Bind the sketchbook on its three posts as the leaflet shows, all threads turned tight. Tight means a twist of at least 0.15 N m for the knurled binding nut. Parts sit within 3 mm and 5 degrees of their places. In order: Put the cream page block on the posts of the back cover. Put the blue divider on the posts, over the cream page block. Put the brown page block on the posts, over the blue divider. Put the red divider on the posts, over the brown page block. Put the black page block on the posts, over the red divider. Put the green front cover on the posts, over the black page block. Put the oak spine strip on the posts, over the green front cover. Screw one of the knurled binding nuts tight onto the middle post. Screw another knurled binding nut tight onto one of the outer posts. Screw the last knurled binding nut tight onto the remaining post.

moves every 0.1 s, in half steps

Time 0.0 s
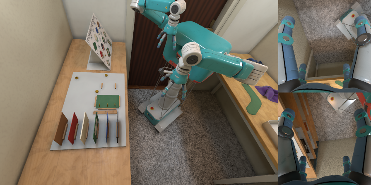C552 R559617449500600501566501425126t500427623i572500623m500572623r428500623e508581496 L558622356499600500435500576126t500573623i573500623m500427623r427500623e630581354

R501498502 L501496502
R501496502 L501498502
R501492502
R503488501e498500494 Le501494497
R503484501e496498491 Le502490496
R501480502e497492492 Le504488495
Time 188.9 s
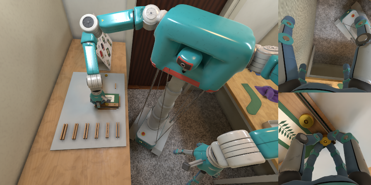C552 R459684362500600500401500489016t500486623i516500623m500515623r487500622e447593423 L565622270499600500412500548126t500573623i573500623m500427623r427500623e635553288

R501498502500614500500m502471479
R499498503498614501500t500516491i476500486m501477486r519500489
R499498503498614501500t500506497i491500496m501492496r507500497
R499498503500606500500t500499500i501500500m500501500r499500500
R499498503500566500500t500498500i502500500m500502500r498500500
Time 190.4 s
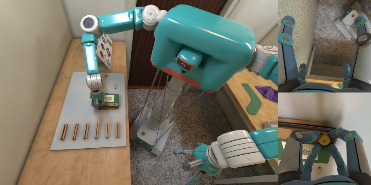C552 R459683362500600500411500545028t500479623i523500623m500521623r481500623e448594424 L565622270499600500412500548126t500573623i573500623m500427623r427500623e635553288

R500498500500384500500m500501500e498486489
R501498502500384500500r499500500
R501496502501384502500r499500500
R501496502501382502500
R501498502500382500500
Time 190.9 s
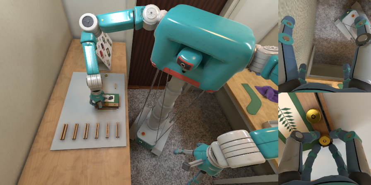C552 R459683362500600500419500442029t500479623i522500623m500521623r479500623e447591422 L565622270499600500412500548126t500573623i573500623m500427623r427500623e635553288

R500498500502384499500e499488491
R500496500501384502500
R503496501500384500500
R501498502500384500500e499488491
R499498503501384502500
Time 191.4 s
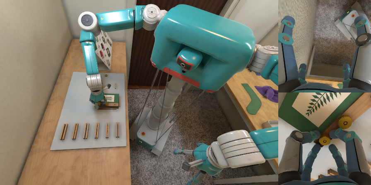C552 R459684362500600500513500401029t500479623i522500623m500521623r479500623e447588420 L565622270499600500412500548126t500573623i573500623m500427623r427500623e635553288

R500496500501384502500
R501496502503384501500
R501498502502384499500
R501498502500384500500e499486488
R501498502500384500500
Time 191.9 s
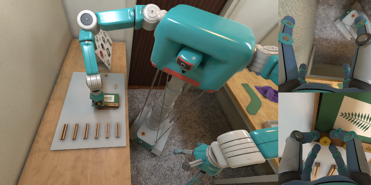C552 R459684362500600500589500455029t500479623i522500623m500521623r479500623e447585418 L565622270499600500412500548126t500573623i573500623m500427623r427500623e635553288

R501496502501384502500
R501496502501384502500
R501496502500382500500
R501498502502382499500
R501498502501384502500
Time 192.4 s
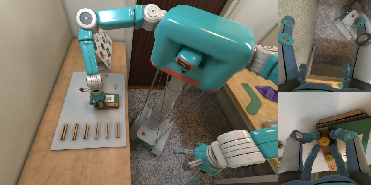C552 R459684362500600500574500567029t500479623i522500623m500521623r479500623e447583416 L565622270499600500412500548126t500573623i573500623m500427623r427500623e635553288

R500496500500384500500e501488490
R501496502500384500500
R501498502501392502500
R501502502500432500500
R501504502500474500500
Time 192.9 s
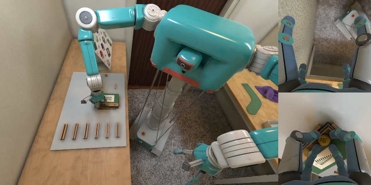C552 R459684362500600500493500600029t500479623i522500623m500521623r479500623e447581414 L565622270499600500412500548126t500573623i573500623m500427623r427500623e635553288

R501504502
hold
hold
hold
R499500503t500504501i495500500m500495500r504500501
R499498503
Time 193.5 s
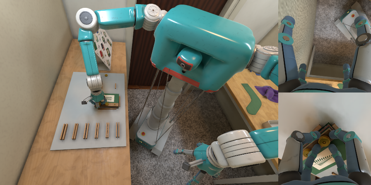C552 R459684362500600500488500599026t500481623i520500623m500520623r480500623e447582414 L566622270499600500412500548126t500573623i573500623m500427623r427500623e635553288

R501498502500502500500t500504500i495500500m500495500
R499498503500504500500t500506500i494500500m500494500r506500500
R499500503500506500500t500506500i495500500m500494500r506500500
R499500503500512500500t500501499m500499499r502500499
R499500503500548500500t500508495i488500493m500487493r513500493
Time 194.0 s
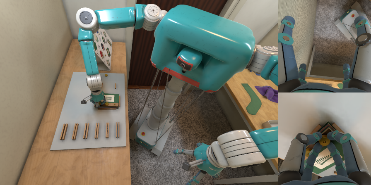C552 R459684362500600500497500600020t500483624i516500624m500517624r483500624e447581414 L566622270499600500412500548126t500573623i573500623m500427623r427500623e635553288

R499502503500586500500t500516490i477500486m500476485r523500486
R501500502498600501500t500522486i471500479m500470479r531500479e501508502
R501498502498596501500
R500498500500584500500
R500498500500576500500m500472481r528500481
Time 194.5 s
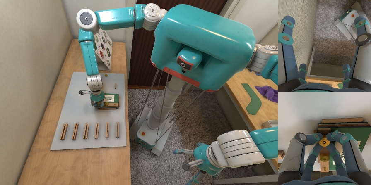C552 R459684362500600501572500570016t500485622i514500623m500515623r485500623e447583416 L565622270499600500412500548126t500573623i573500623m500427623r427500623e635553288

R500498500498574501500t500520488
R500498500498574501500e499502503
R500498500499574498500
R500498500499574498500
R500498500500574500500
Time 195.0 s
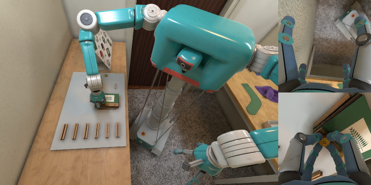C552 R459684362500600500600500510016t500485622i514500623m500515623r485500623e447585417 L565622270499600500412500548126t500573623i573500623m500427623r427500623e635553288

R500498500498570501500
R500498500498544501500
R500498500500518500500
hold
hold
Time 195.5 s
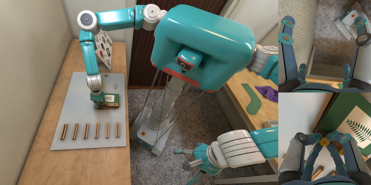C552 R459684362500600500599500484016t500485622i514500623m500515623r485500623e447586418 L565622270499600500412500548126t500573623i573500623m500427623r427500623e635553288

R500498500498534501500
R500498500498564501500e500502500
R500500500500576500500
R497500499500574500500
R498500501500548500500
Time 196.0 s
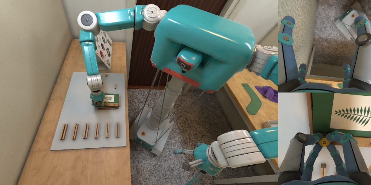C552 R459684362500600500577500437016t500485623i514500622m500515623r484500623e447587418 L566622270499600500412500548126t500573623i573500623m500427623r427500623e635553288

hold
hold
hold
R498500501500534500500
R498500501500566500500
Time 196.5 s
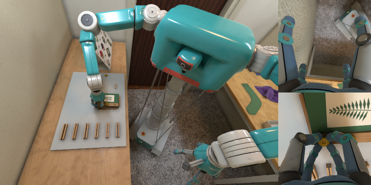C552 R459684362500600500565500424016t500485623i513500622m500515623r483500623e447587419 L566622270499600500412499548126t500573623i573500623m500427623r427500623e635553288

R498500501498578501500
R497500502498574501500i474500482r530500480e500500500
R497500502500548500500
hold
hold
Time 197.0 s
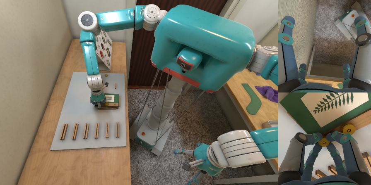C552 R459684362500600500529500404016t500485623i514500622m500515623r484500623e447587419 L566622270499600500412499548126t500573623i573500623m500427623r427500623e635553288

R497500502
R497500502500506500500
R497500502500518500500
R497500502500530500500
R497500502500524500500
R496500505t500522487i474499483m499474483
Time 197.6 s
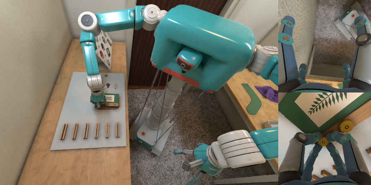C552 R459684362500600500516500401016t500484623i513500622m500513622r484500623e447588419 L566622270499600500412499548126t500573623i573500623m500427623r427500623e635553288

Ri474499483m499474483r529499481
Ri474499482m499474482r529499480
Rt500517491i480499488m499479488r523499487
Rt500506498i492500497m500492497r509500497
Rt500499500i501500500m500501500r499500500
Rt500498500i502500500m500502500r498500500
Rt500497499i502500499m500503499r497500499
Rt500496499i503500499m500503499r496500499
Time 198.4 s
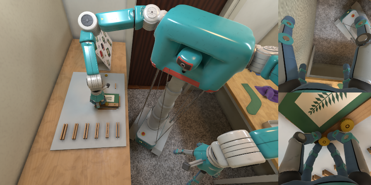C552 R459684362500600500514500401022t500481623i517500623m500517623r482500623e447588419 L565622270499600500412500548126t500573623i573500623m500427623r427500623e635553288

Rt500494500i507500500m500507500r493500500
Rt500496500i508500501m500507500
Ri509500501
Rm500502500r496500501
Ri507500501
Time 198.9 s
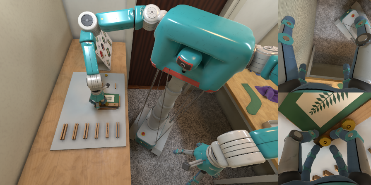C552 R459684362500600500514500401034t500476623i523500622m500524623r477500622e447588420 L565622270499600500412500548126t500573623i573500623m500427623r427500623e635553288

R501496502i505500502r497500501
R501490502r499500501
R502480506500502500500r501500500
R501470512500504500500i499500500
R501466531500510500500i497500499
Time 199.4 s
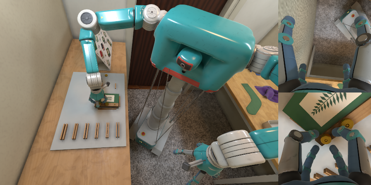C552 R459682363500600500513500401034t500476623i528500624m500524623r475500623e446586421 L565622270499600500412500548126t500573623i573500623m500427623r427500623e635553288

R501466552500516500500i496500499r501500500
R499472575500522500500
R498480590500524500500i498500500
R500486598500524500500
R500490601500522500500
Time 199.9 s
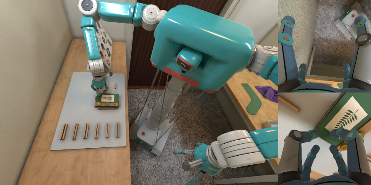C552 R459675384500600500493500400034t500476623i524500623m500524623r476500623e445577439 L565622270499600500412500548126t500573623i573500623m500427623r427500623e635553288

R500496601500520500500
R500500601500520500500
R499502599500520500500
R499504599500520500500
R499510599500520500500
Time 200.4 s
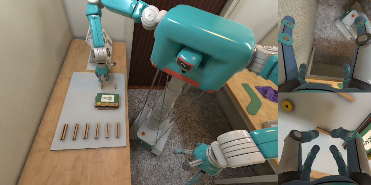C552 R459675408500600500476500403034t500476623i524500623m500524623r476500623e449567457 L565622270499600500412500548126t500573623i573500623m500427623r427500623e635553288

R500516598500522500500
R499522589500524500500
R500526577500524500500
R499522553500520500500
R499516532500514500500
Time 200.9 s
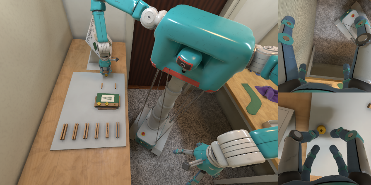C552 R459681432500600500454500411034t500476623i524500623m500524623r476500623e453563464 L565622270499600500412500548126t500573623i573500623m500427623r427500623e635553288

R500508514500508500500
hold
hold
hold
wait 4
R501504497
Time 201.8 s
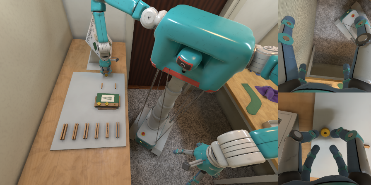C552 R459683433500600500451500413034t500476623i524500623m500524623r476500623e453564464 L565622270499600500412500548126t500573623i573500623m500427623r427500623e635553288

R501512497
R500522500
R500530500
R500528500
R500522500t500502500i498500500m500498501r502500500
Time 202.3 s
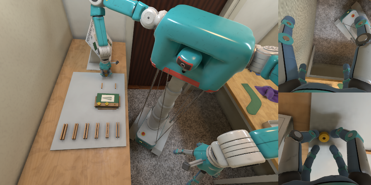C552 R459689433500600500451500413034t500476623i524500623m500524623r476500623e451570463 L565622270499600500412500548126t500573623i573500623m500427623r427500623e635553288

R500514500t500503499i495500498m500496499r506500498
R501506502t500503500i497500500m500498500r504500500
Rt500504500i496500500m500495500r505500500
R501498502t500504501i497500501
Rt500504500i496500500m500496500r504500500
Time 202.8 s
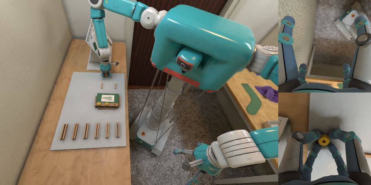C552 R459691433500600500451500413025t500481623i519500623m500519623r481500623e451572462 L565622270499600500412500548126t500573623i573500623m500427623r427500623e635553288

Rt500505500i496500500m500495500r505500500
Rt500505500i495500500m500495500r505500500
Rt500501500m500498500r501500500
Rt500503498i496500498m500495497r505500497
Rt500507496i490500494m500489494r511500494
Rt500512494i484500491m500484491r517500491
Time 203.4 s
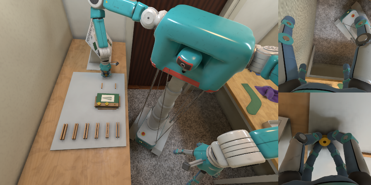C552 R459691433500600500451500413019t500484623i516500623m500516623r484500623e451572462 L565622270499600500412500548126t500573623i573500623m500427623r427500623e635553288

hold
R501490502t500511494
R500480500500498500500
R501468497500488500500
R504460492500474500500
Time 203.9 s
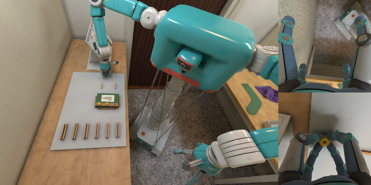C552 R459688432500600500455500411017t500485623i515500622m500515622r485500623e451569463 L565622270499600500412500548126t500573623i573500623m500427623r427500623e635553288

R508460483500450500500
R512466471500428500500
R515474461502414499500
R517480453500406500500e491502475
R521484445500402500500e487508470
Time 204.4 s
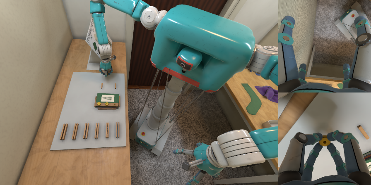C552 R462680424500600500520500402017t500485623i515500622m500515622r485500623e451565461 L565622270499600500412500548126t500573623i573500623m500427623r427500623e635553288

R522486440500400500500
R526488437500400500500
R526488435501400502500
R528490431501400502500
R529492428500400500500
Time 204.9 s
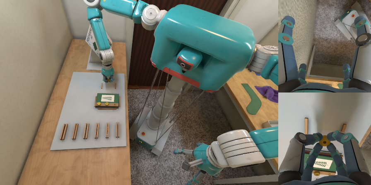C552 R468677406500600500591500458017t500485623i515500622m500515622r485500623e447570450 L565622270499600500412500548126t500573623i573500623m500427623r427500623e635553288

R528494426500400500500
R528496426500402500500e489520426
R529498428500402500500
R528498431500400500500
R528498434500400500500
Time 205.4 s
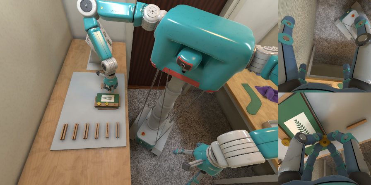C552 R475677388500600500592500539017t500485623i515500622m500515622r485500623e445576431 L565622270499600500412500548126t500573623i573500623m500427623r427500623e635553288

R525498436501400502500
R523500441501400502500
R523502444500400500500
R520502451500400500500e513496436
R516502458498402501500e515494442
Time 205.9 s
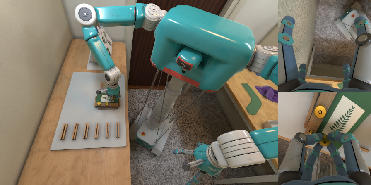C552 R481678370500600500514500599017t500485623i515500622m500515622r485500623e447577412 L565622270499600500412500548126t500573623i573500623m500427623r427500623e635553288

R514502467500408500500e512492453
R512502475500418500500e512494461
R507500486500440500500
R506500494500462500500
R502500499500480500500
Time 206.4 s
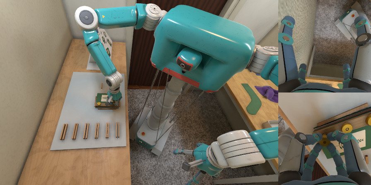C552 R484679364500600500453500588017t500485623i515500622m500515622r485500623e450575403 L565622270499600500412500548126t500573623i573500623m500427623r427500623e635553288

hold
hold
R501496502
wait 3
R501496504
hold
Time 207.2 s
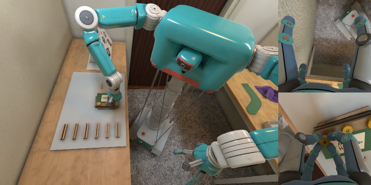C552 R484679364500600500449500586017t500485623i515500622m500515622r485500623e450575403 L565622270499600500412500548126t500573623i573500623m500427623r427500623e635553288

hold
hold
R503502501500496500500
R501508502500490500500
R501510502500490500500
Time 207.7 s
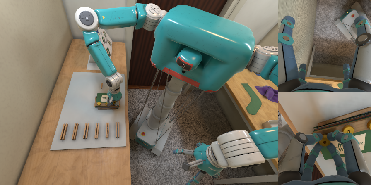C552 R484680364500600500445500583017t500485623i515500622m500515622r485500623e450576403 L565622270499600500412500548126t500573623i573500623m500427623r427500623e635553288

R501510502500494500500
R501508502
R501506502
R501504502
R501502502
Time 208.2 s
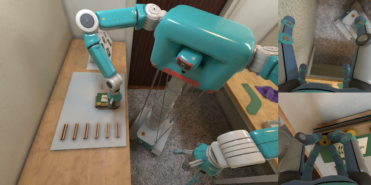C552 R484683364500600500443500582017t500485623i515500622m500515622r485500623e450577402 L565622270499600500412500548126t500573623i573500623m500427623r427500623e635553288

R501500502
hold
hold
R501498502500548500500
R499498503498596501500
R499498503497616499500
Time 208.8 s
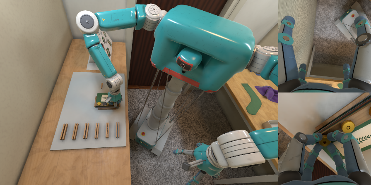C552 R484683364500600500485500599017t500485623i515500622m500515622r485500623e450580404 L565622270499600500412500548126t500573623i573500623m500427623r427500623e635553288

R499500503499618498500
R499500503500618500500
R499498503500618500500
R499498503500618500500
R499500503500616500500e498518518
